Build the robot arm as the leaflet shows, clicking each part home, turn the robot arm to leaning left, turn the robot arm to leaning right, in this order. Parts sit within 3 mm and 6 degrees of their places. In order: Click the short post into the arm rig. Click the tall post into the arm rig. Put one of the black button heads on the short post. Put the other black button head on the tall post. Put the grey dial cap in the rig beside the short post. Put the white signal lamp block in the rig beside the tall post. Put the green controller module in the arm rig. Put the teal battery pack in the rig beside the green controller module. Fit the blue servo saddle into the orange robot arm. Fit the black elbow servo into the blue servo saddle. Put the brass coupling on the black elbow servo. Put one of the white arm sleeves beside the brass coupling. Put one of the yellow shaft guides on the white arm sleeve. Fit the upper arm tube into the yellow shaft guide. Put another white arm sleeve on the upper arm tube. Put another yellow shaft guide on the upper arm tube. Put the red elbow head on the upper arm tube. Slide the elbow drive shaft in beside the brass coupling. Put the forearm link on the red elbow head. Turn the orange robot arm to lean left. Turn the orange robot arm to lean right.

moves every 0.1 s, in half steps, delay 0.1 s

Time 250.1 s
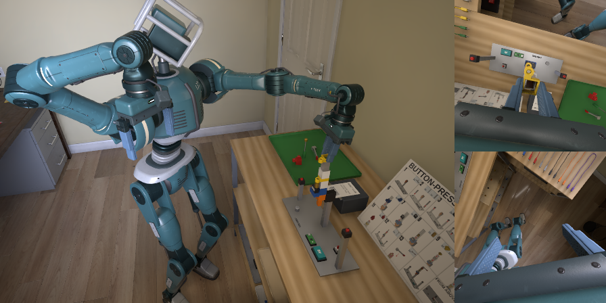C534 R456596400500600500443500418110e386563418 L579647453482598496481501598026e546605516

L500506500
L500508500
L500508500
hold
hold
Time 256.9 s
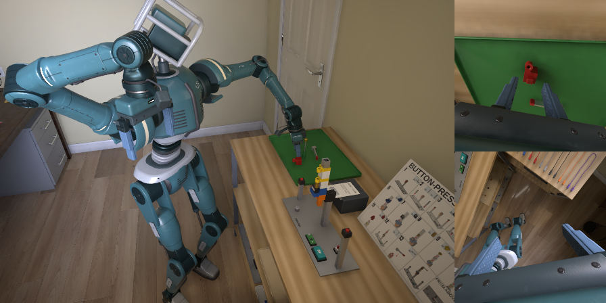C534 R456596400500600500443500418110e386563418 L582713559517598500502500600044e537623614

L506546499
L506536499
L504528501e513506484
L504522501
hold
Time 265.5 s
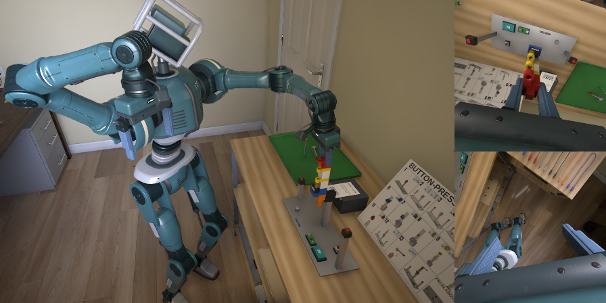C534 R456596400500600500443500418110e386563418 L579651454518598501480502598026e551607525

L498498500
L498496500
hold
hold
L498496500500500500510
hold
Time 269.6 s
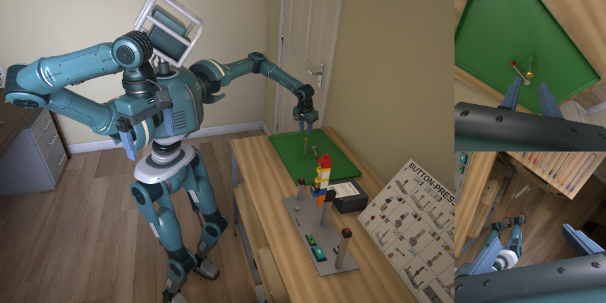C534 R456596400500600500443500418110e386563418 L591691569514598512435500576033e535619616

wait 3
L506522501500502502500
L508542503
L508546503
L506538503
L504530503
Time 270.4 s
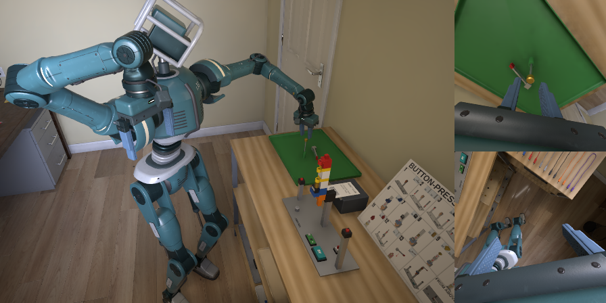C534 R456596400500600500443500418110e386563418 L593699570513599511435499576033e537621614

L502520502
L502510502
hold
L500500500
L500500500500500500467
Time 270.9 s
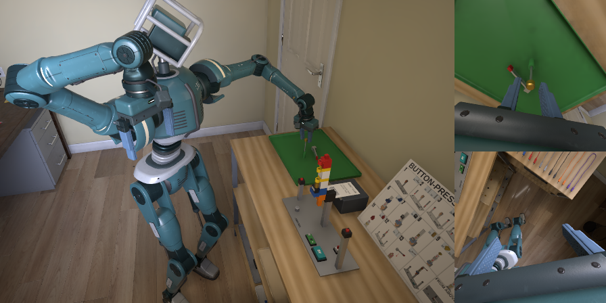C534 R456596400500600500443500418110e386563418 L593702570513598512435500576033e537621613

hold
hold
hold
hold
hold
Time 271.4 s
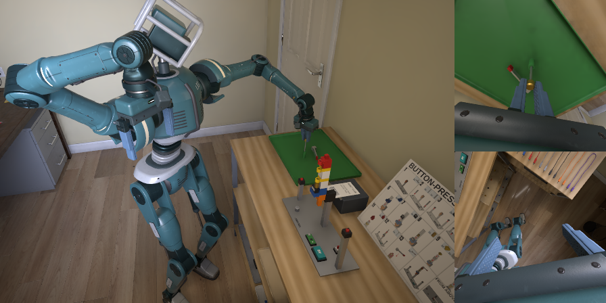C534 R456596400500600500443500418110e386563418 L593702570513598512435500576015e537621613

L500498500
L500484500
L500466500
L500452500
L500444500
L500448500
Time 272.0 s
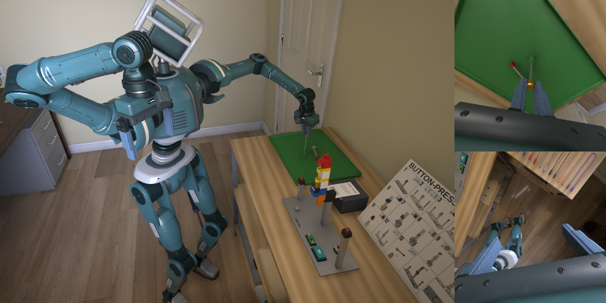C534 R456596400500600500443500418110e386563418 L593693570513598511435500576015e535619615

L500458500
L500476500
hold
hold
L500500500
L498496498
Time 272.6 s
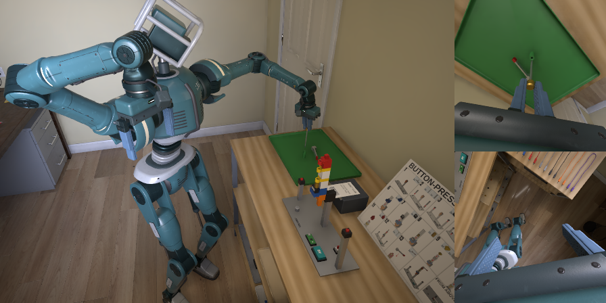C534 R456596400500600500443500418110e386563418 L593687570513599511435499576015e535619616

L491480484
L481462468500502500500
L472444450500506500500
L466434441500508500500e514490488
L465428437500510500500e519488483
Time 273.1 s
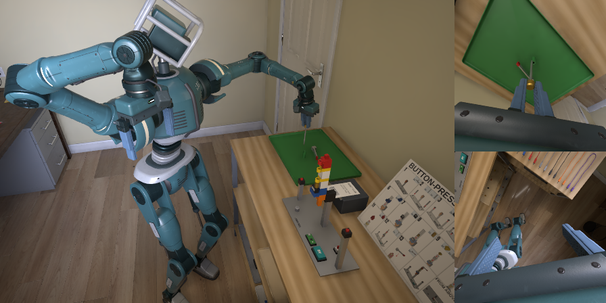C534 R456596400500600500443500418110e386563418 L588675560514598511438500579015e536617615

L463426434500512502500e524488478
Re498502500 L463426434500512502500e525486472
L463424434500510500500
L463426434500510500500
L463428434498510500500
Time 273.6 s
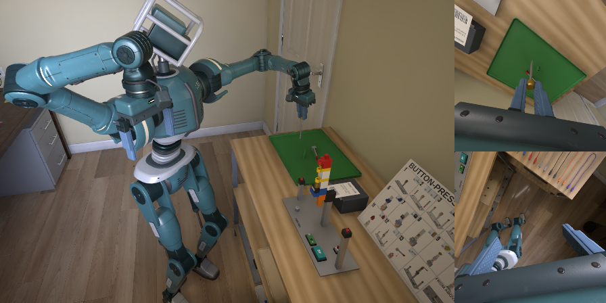C534 R456596400500600500443500418110e386563417 L578656544514599509446500584015e542614608

L463428432498512500500
L464430431500512500500
L464432429500510500500e532464433
L465436425500510500500e524446435
L465440423500512500500e514428435
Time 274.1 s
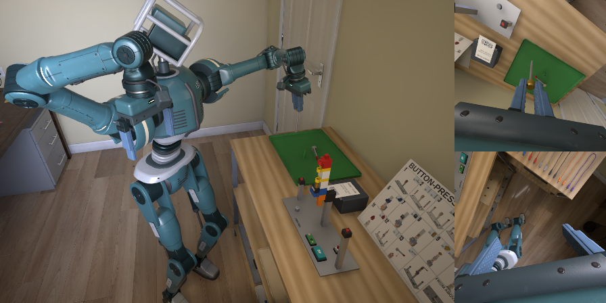C534 R456596400500600500443500418110e386563418 L569637524516599507455501589015e551607593

L468442419498512500500e506422432
L475448412498512500500e499420429
L484454408500512502500e492422421
L495464402500510500500e491442413
L506474397498510500500e494466408
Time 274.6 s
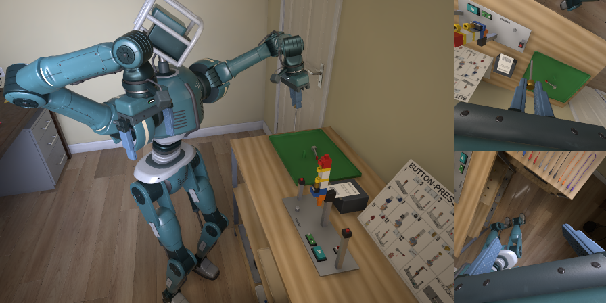C534 R456596400500600500443500418110e386563418 L562622497516599505466501594015e552584568

L516484397498512500500
L523492396498512500500
L527494397498512500500
L528496399498512498500
L528496399498512498500
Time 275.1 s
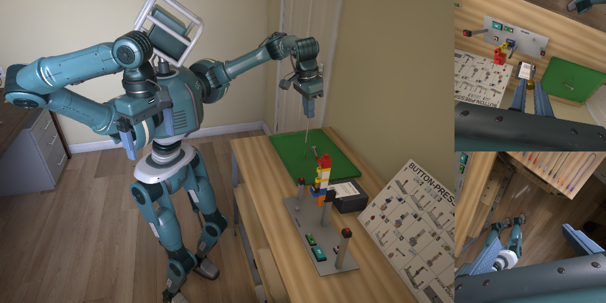C534 R456596400500600500443500418110e386563418 L568619469516599503476501597015e549582540

L525496405498510500500
L522496421498506500500
L516498442
L511500472500502498500
hold
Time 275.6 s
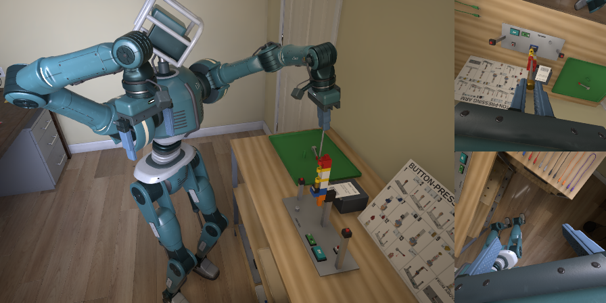C534 R456596400500600500443500418110e386563418 L573617451517599501482502598015e539584518

hold
hold
hold
hold
hold
L500502502
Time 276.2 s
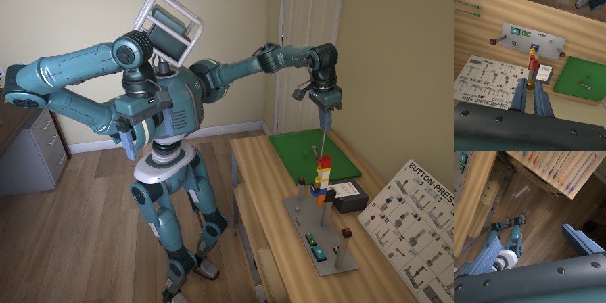C534 R456596400500600500443500418110e386563418 L573618451517599501482502598015e540584518

hold
hold
hold
L500508500
L500514500
L500514500
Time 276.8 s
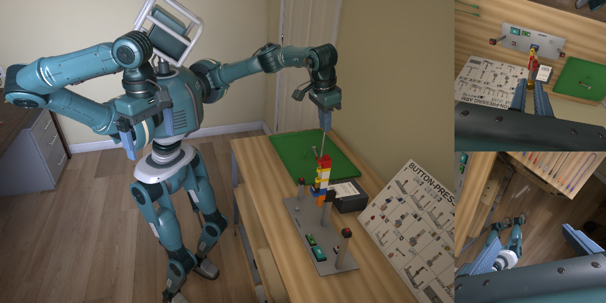C534 R456596400500600500443500418110e386563418 L573618451517599501482502598015e540584519

L500508500
hold
hold
L502502500498498500500
L502504500
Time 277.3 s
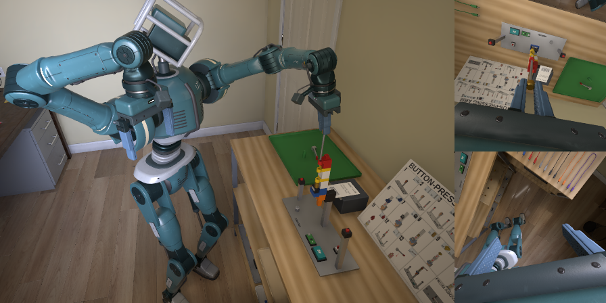C534 R456596400500600500443500418110e386563418 L573621451517599501482502598015e541585519

L500504500
L500506498
L500508498
L500508500
hold
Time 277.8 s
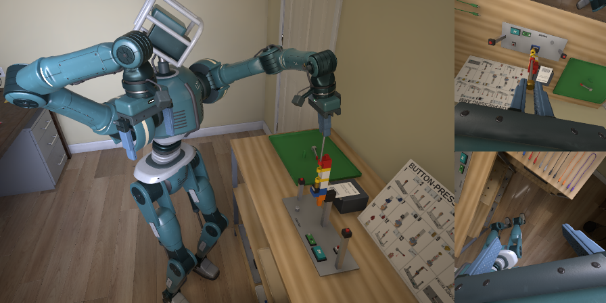C534 R456596400500600500443500418110e386563418 L573622451517599501481503598015e542586520

hold
hold
L500512500
L500528500
L500540500
L500546500
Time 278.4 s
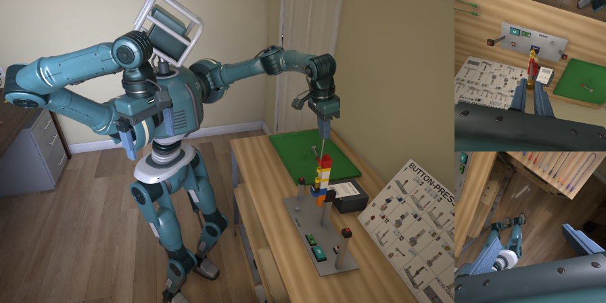C534 R456596400500600500443500418110e386563418 L573626451517599501481503598015e543587521

L500550498
L500550498
L500550498
L500548500
L500542500
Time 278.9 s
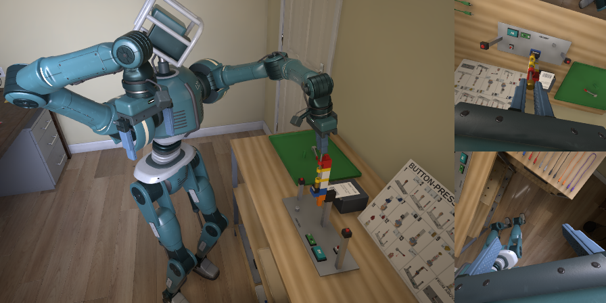C534 R456596400500600500443500418110e386563418 L574639451517599501481503598015e547593523

L500534498
L500526500500500502500
L500520500
L502526500
L502532500
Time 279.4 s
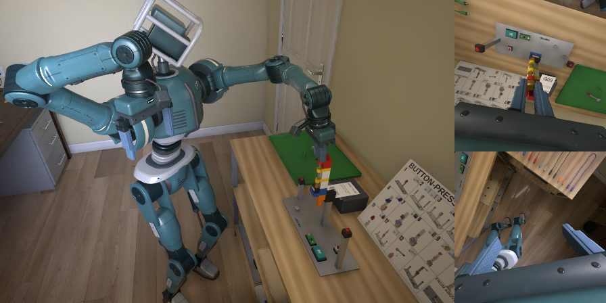C534 R456596400500600500443500418110e386563418 L573646451517599500481503598015e548596523

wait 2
L502524500
hold
L502522500
L502514500
L502504500
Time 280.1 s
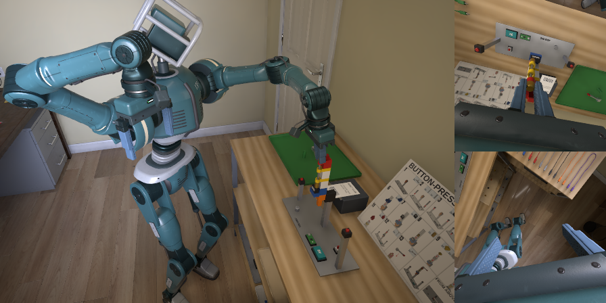C534 R456596400500600500443500418110e386563418 L573647451517599500481503598015e548597523

L502500500
L502498500
hold
hold
L502498500500500498511
hold
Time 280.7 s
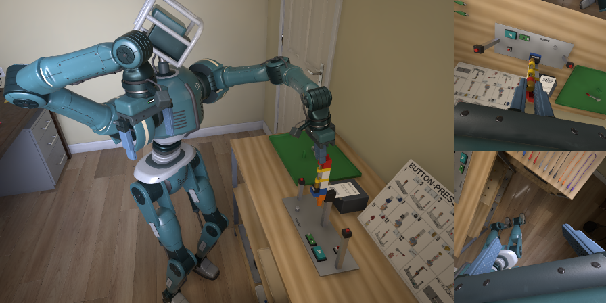C534 R456596400500600500443500418110e386563418 L574647451517599501481502598018e548597523

hold
hold
L496490499
L494474499500500502500
L490456500
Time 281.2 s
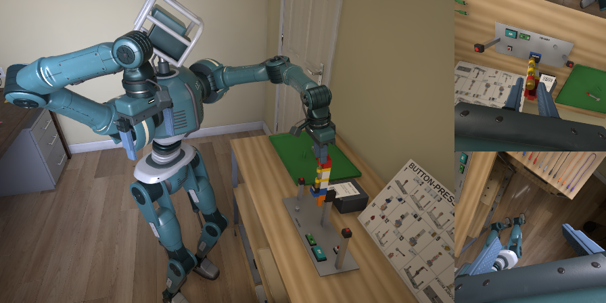C534 R456596400500600500443500418110e386563418 L573644451517599501481503598026e548595523

L490442500
L492450501
L494476499
L498496500
hold
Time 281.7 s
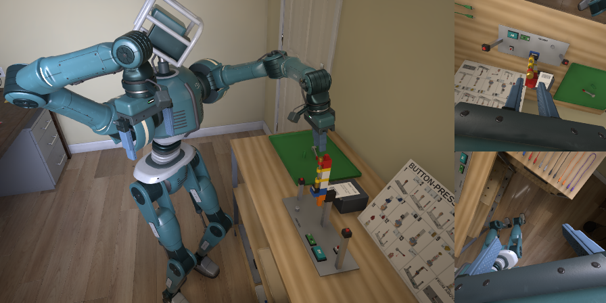C534 R456596400500600500443500418110e386563418 L571635451516599501481503598026e546591523

hold
L502500500
L504500503498498500500 B500500499
L505502505 B499500497
L505500505500498500500 B498501495
L507500507 B498501493
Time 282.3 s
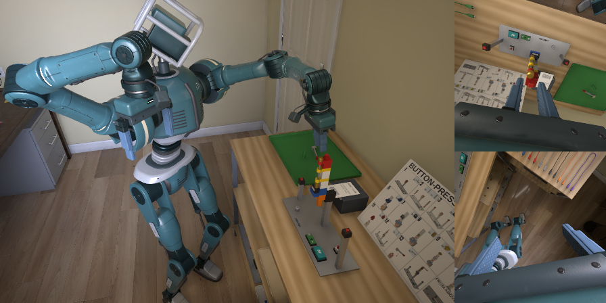C534 R455596400500600500442500418110e385563418 L571635451516599500480503598026e546591523

L509500510500496500500 B498501492
L512500512 B498502491
L514500514500496500500 B497502489
L516500517500494500500 B496502488
L516500516500494500500e504492513 B496502487
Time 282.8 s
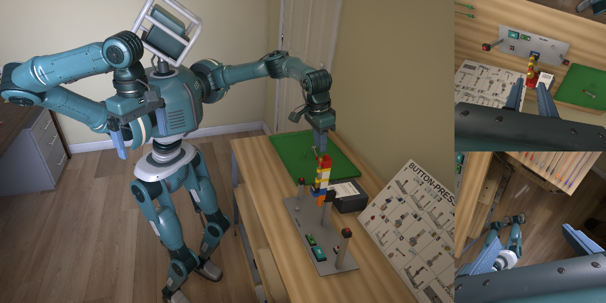C534 R450596401500600500440500420110e382563421 L572635451516599500480503598026e547591523

L518500518500494500500 B496503485
L522500521500494500500 B495503483
L522500522500494500500 B495503483
L522498524500492500500 B495503482
L524500524500492500500 B494503480
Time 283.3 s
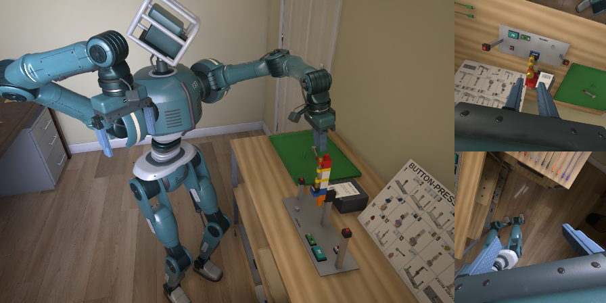C534 R441596404500600500434500425110e373563429 L572635451516599500480503598026e548590524

L526502526500492500500 B494503480
L527500527500492500500 B494503479
L527500529502490500500 B494504478
L527500529502490500500 B493504477
L528500530500492500500 B493504477
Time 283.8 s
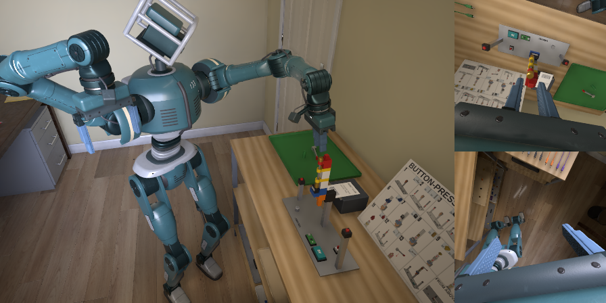C534 R430596407500600500428500430110e364563438 L572635451516599501480503598026e550591523

L528498530500492500500 B493504477
L531500529500490500500 B493504476
L530500531500490500500 B494504476
L528500530500490500500 B494504476
L531500529500490500500 B493504476
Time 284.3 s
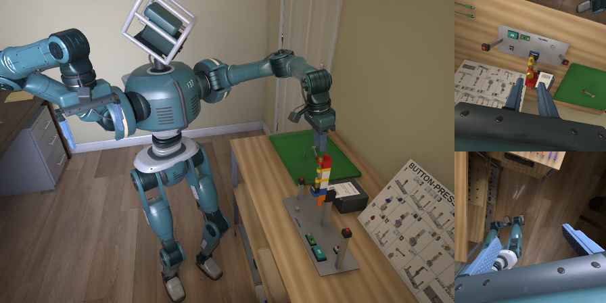C534 R418596413500600500422500437110e356563449 L572635451516599501480503598026e552591524

L529500531500490500500 B493504476
L528498533500490500500 B493504476
L529500530500490500500 B493504476
L529502528500492500500 B493504476
L528500529500492500500 B493504477
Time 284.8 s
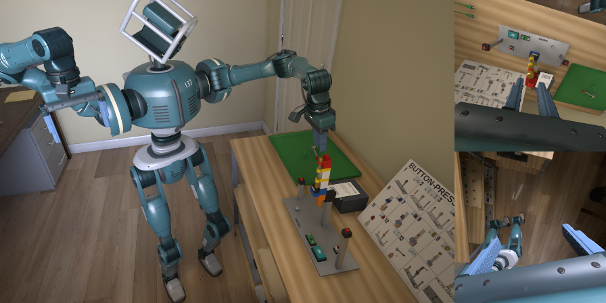C534 R407596418500600500417500444110e349563459 L571635451516599500480503598026e554591524

L526500529500492500500 B494504478
L526500527500492500500 B494503479
L526500525500490500500 B494503479
L522500523500492500500 B494503481
L523500523500492500500 B495504482
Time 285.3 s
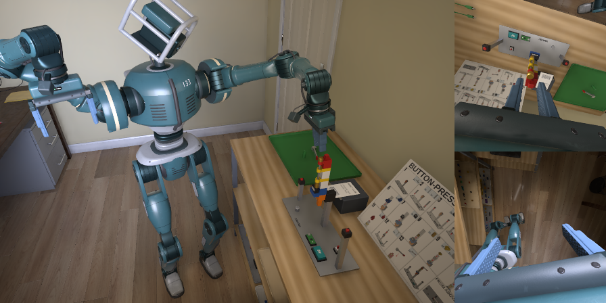C534 R396596426500600500412500452110e342563472 L571635450516599500480503598026e556592524

L523500522500494500500 B495503483
L523500520500494500500 B495503483
L518500517500494500500 B495502484
L514498516500494500500 B496502486
L514500516500494500500 B497502488
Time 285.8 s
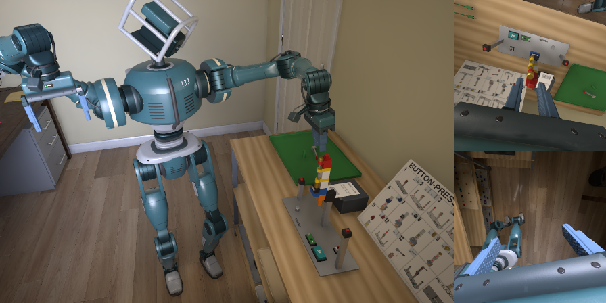C534 R390596431500600500410500457110e338563481 L571635450516599500480503598026e558593524

L515502514 B497502489
L513502512502496499500 B497502490
L510498509 B498501492
L507498508500498500500 B498501494
L507500506 B498501495
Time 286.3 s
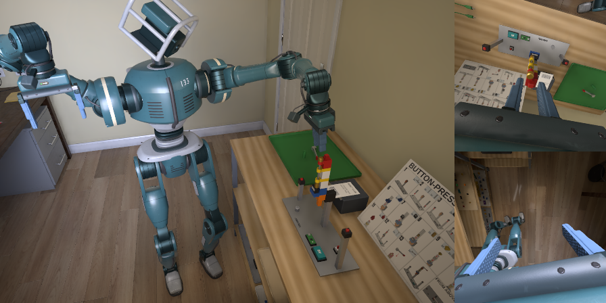C534 R386596434500600500408500460110e336563486 L571635450516599501481503598026e559593524

L504500505500498500500 B499501496
hold
hold
hold
hold
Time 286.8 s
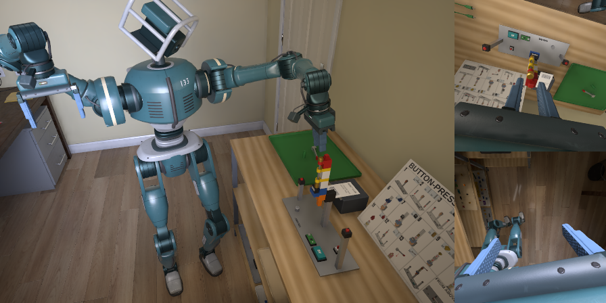C534 R385596435500600500408500461110e336563487 L571635450516599501480503598026e559593524

hold
L504502526500494504500
L510504556497486510497
L516510582496478512500
L517516597496476517500
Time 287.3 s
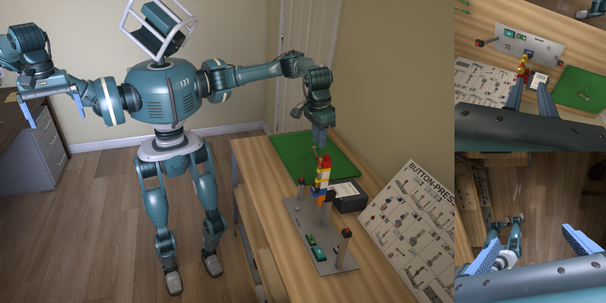C534 R385596435500600500408500461110e336563487 L572635459512599500473503596026e562594530

L521526599494474517500
L523534601494472517500
L524544596494472517500
L523550590494474517500
L524554587493474516500
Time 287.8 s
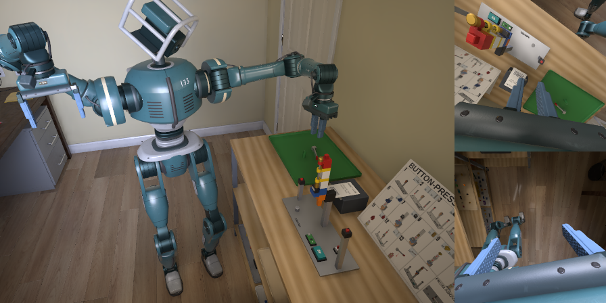C534 R385596435500600500408500461110e336563487 L579646488495600494447502585023e569607563

L527556588491474515500
L526556585491474515500
L526556585491474515500
L526556585490474513500
L524554585487474512500e459542581
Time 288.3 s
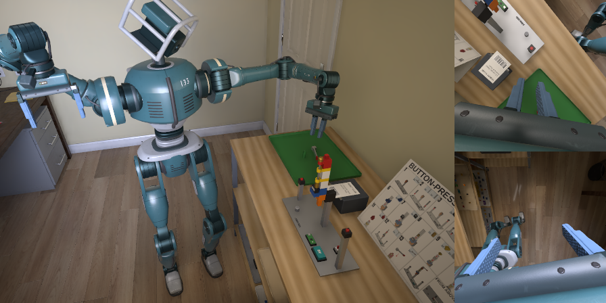C534 R385596435500600500408500461110e336563487 L586662512485597482427501569023e562618589

L524554585487474512500e455542576
L526556585487474512500e452538569
L526558585487474510500e453530560
L527558584487474510500e451530554
L527560584486474508500e455530544
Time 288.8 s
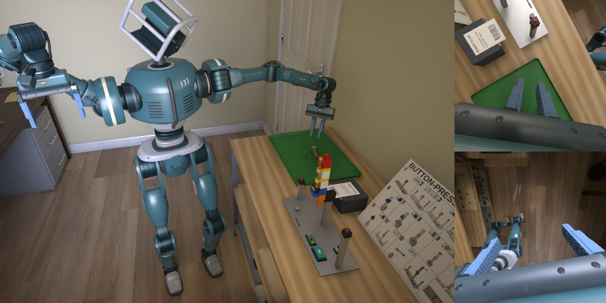C534 R385596435500600500408500461110e336563487 L592677535482592465412501548023e549628607

L526560580486476508500e457530537
L526562580486474508500e460532529
L527562578485474506500
L530564579483474505500
L530564579483474505500
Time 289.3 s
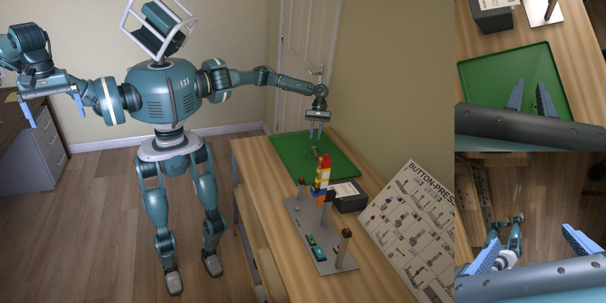C534 R385596435500600500408500461110e336563487 L599692555486585450404500528023e540635614

L528564579484474504500e477542501
L528566579486474502500
L527564578489480500500
L528560575494488500500
L523550562
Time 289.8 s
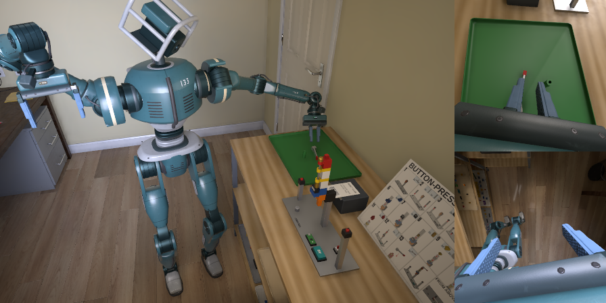C534 R385596435500600500408500461110e336563487 L606710577496577436400500507023e536645613

L518536545
L510520524
L503506507
hold
L500500500500500500500
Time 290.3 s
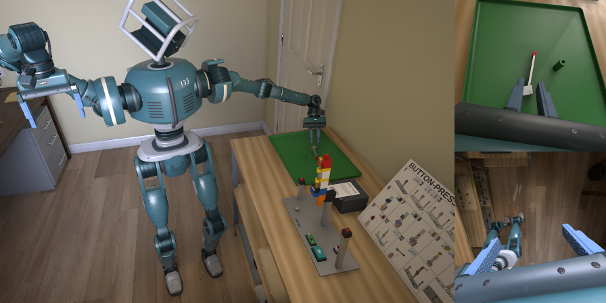C534 R385596435500600500408500461110e336563487 L609717585496577436400500506023e542648606

hold
hold
L500516485501500502500
L499532470e501526480
L498534468501498502500e498532479
L498530475e497528482
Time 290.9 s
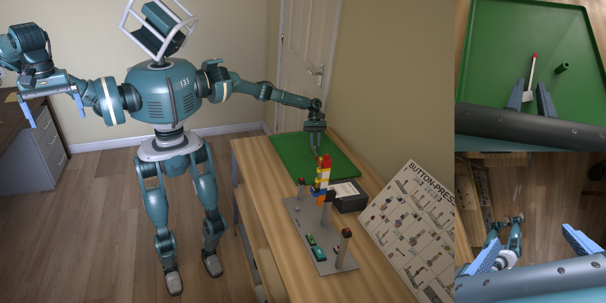C534 R385596435500600500408500461110e336563487 L609722581496577436400499506023e543651603

L500522483e500522483
L499516487
L499508492
L499504498
hold
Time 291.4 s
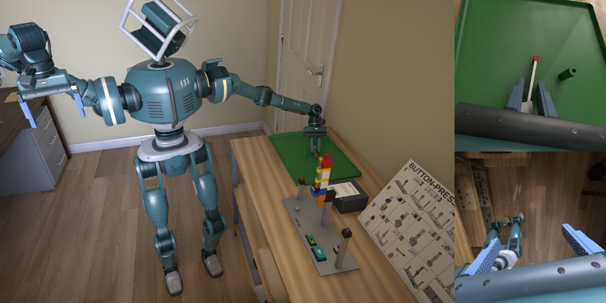C534 R385596435500600500408500461110e336563487 L609726577496577436400498505023e543656600

L500500500500500500478
hold
hold
hold
hold
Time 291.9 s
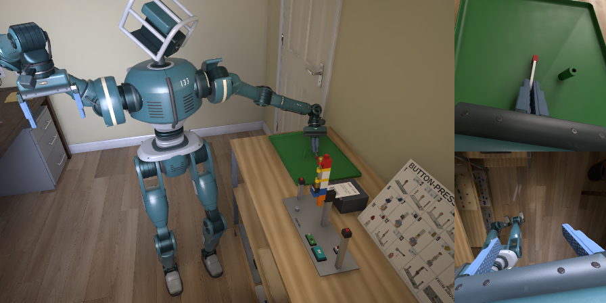C534 R385596435500600500408500461110e336563487 L609726577496577436400498505004e543656600

hold
L500496500
L500480500
L500462500
L500454500
L500454500
